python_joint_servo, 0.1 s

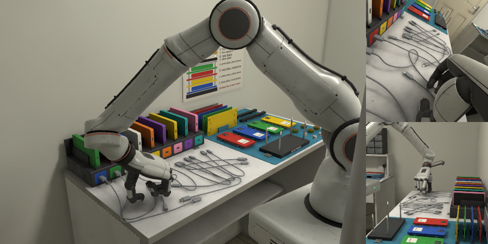R joints -47 41 94 -53 88 132, 496 285 7, 10 -1 -99, -7 -100 0, 15, tips 25 41 155, 25 93 157, 9 62 105, -14 57 94, -31 56 85. Torso joints 518. Base. Camera -317 684 572, 79 -51 -34, -55 -84 -2
arm.servo_j([-0.814, 0.717, 1.645, -0.932, 1.540, 2.296])
arm.gripper.move(0.015)
arm.move_thumb(0.025, 0.041, 0.155)
arm.move_index(0.025, 0.093, 0.157)
arm.move_middle(0.009, 0.062, 0.105)
arm.move_ring(-0.014, 0.057, 0.094)
arm.move_little(-0.031, 0.056, 0.085)
torso.move(0.518)
base.move(0.000, 0.000, 0.000)

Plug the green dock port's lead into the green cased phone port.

arm.servo_j([-0.810, 0.721, 1.600, -0.973, 1.620, 2.240])
arm.move_ring(-0.014, 0.057, 0.093)
arm.move_little(-0.030, 0.056, 0.085)
